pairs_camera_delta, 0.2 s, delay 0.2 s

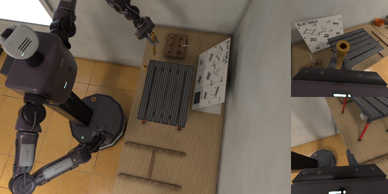R -210 182 1408, 36 -38 85, 90 40 -20, 44. L 56 -308 1334, 62 67 42, -65 73 -20, 18. Base. Camera 1541, -6 -32 -95

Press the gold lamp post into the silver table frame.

R: position x=+0 y=+0 z=+0 rotation rx=+0.0 ry=+0.1 rz=+0.0 | L: position x=-51 y=+51 z=-10 rotation rx=+0.5 ry=+3.8 rz=+12.0 grip=-17 | base forward=+0 left=+0 turn_left=+0.0
